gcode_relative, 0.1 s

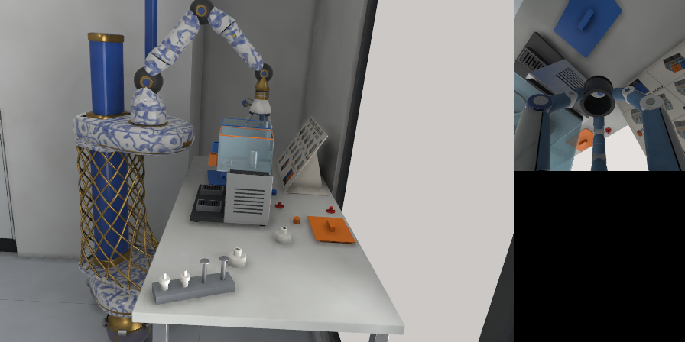R 453 223 958, 1 0 -100, 69 72 0, 44, tips 0 -33 146, 25 14 146, -25 14 146. Base. Camera 1162 -1249 1349, -41 86 -32, 89 45 9

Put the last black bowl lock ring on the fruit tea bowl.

G91 G1 X0.1 Y-2.7 Z26.9 A-0.2 B-0.1 C-0.7 S29.3
